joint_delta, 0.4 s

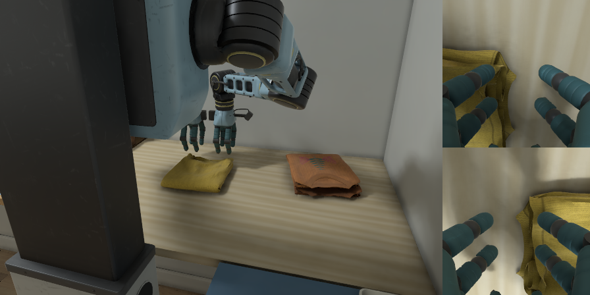R joints 60 16 -75 72 -121 85 50, 520 -57 58, 3 0 -100, -100 -6 -3, 40, tips 18 -29 131, 19 27 131, -19 27 131, -19 -27 131. L joints 62 16 -79 73 -118 84 58, 515 56 57, 3 0 -100, 100 6 3, 40, tips 19 28 131, 19 -28 131, -19 -27 131, -19 27 131. Torso joints 756. Base. Camera -441 -352 465, 88 28 -38, 30 -95 -2

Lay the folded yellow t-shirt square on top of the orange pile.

R497506505514520525504507t500497500i500504500m500504500r500496500 L498497504510518521508507t500503500i500496500m500496500r500504500
